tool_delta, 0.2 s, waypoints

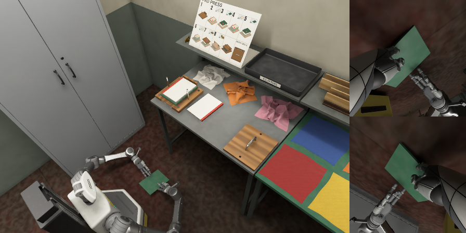R -397 1895 907, -71 -17 68, -15 98 9, 21, tips 30 104 101, 28 155 104, 6 128 133, -20 160 101. L -503 1896 1014, 68 -18 -71, -11 -98 14, 21, tips 30 -105 101, 29 -155 105, 6 -128 133, -20 -165 93. Base. Camera 2050, -10 76 64, 99 14 0

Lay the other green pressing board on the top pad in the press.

R500494505504501500499t500499501i500500500m500501500r501497504 L500507506496501500501t500501500i500500500m500500500r501509512
